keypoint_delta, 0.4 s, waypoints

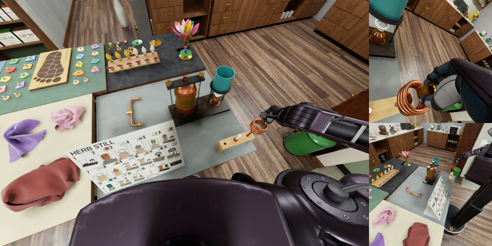R 350 469 265, 0 100 -1, 43 1 90, 18, tips 13 23 105, 20 53 105, 5 54 105, -8 36 47, -18 35 43. Base. Camera 715, 0 88 48, 100 0 0

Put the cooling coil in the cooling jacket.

R484469529508501514493501488t502520493i498489497m500489496r500500500l501499501 B500500500
